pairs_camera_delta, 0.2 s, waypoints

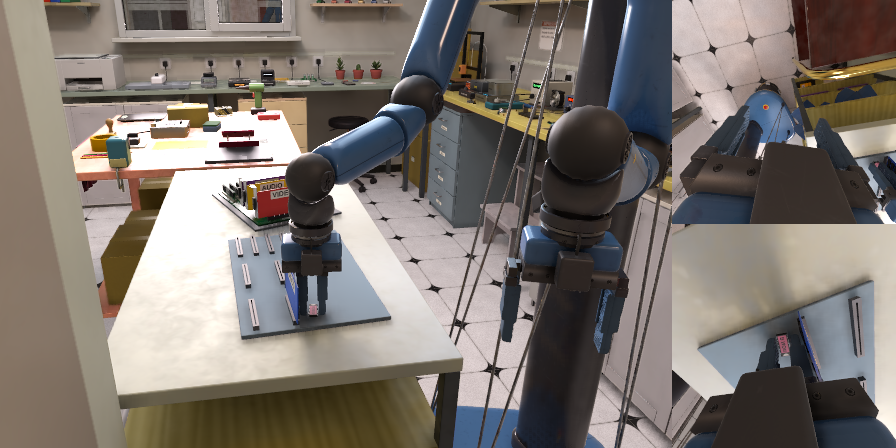R -39 136 888, 0 93 37, -100 2 -4, 20. L 253 127 614, -1 94 35, -98 -8 20, 94. Base. Camera 477, 0 -93 -37

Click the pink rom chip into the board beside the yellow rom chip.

R: position x=+0 y=+0 z=+0 grip=-20 | base forward=+0 left=+0 turn_left=+0.0
